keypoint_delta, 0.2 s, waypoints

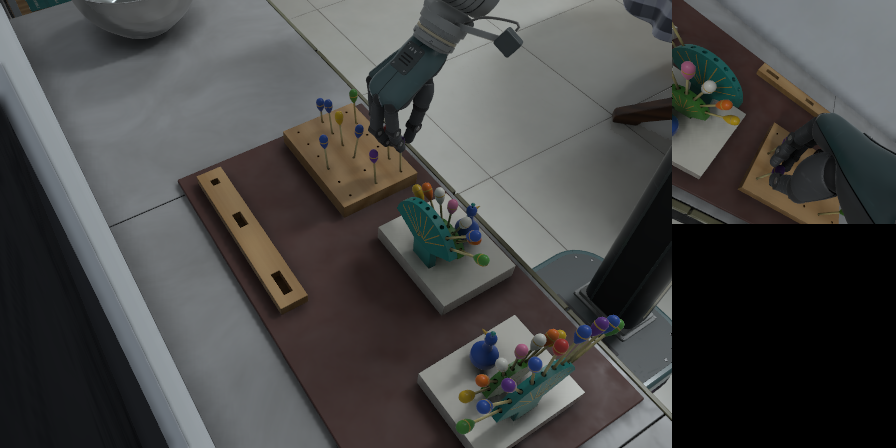R 91 610 632, 4 100 -4, -85 2 -53, 6, tips 15 35 125, 24 55 126, 7 58 126, -10 40 66, -22 39 59. Base. Camera 1585, 0 79 62, 100 0 0

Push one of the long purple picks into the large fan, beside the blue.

R501497499492501498502501504t502519492i498494497m499492496r500500495l501501497 B500500500
